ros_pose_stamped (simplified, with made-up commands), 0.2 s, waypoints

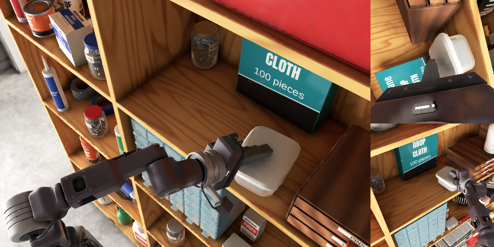R 503 -288 1390, 90 -25 -37, -35 10 -93, 0. Camera 60 -478 2027, 46 44 -77, 68 -73 -2
pose: {position: {x: 0.5031, y: -0.2882, z: 1.3899}, orientation: {x: -0.498, y: 0.660, z: -0.448, w: 0.341}}
gripper: {position: 0.0000}

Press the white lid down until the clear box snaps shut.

pose: {position: {x: 0.5075, y: -0.2871, z: 1.3794}, orientation: {x: -0.496, y: 0.662, z: -0.449, w: 0.337}}
